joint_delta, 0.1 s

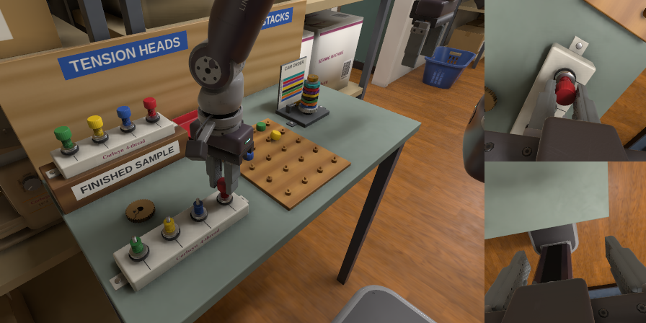R joints -6 4 23 125 0 27 6, 331 -159 212, 0 0 -100, 0 -100 0, 94. L joints 29 36 32 87 0 26 -101, 411 384 82, 0 0 -100, -95 -31 1, 24. Torso joints 833. Base. Camera 87 637 454, 58 -53 -62, -67 -74 1

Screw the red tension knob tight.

L501501499499500501504511 B500500500
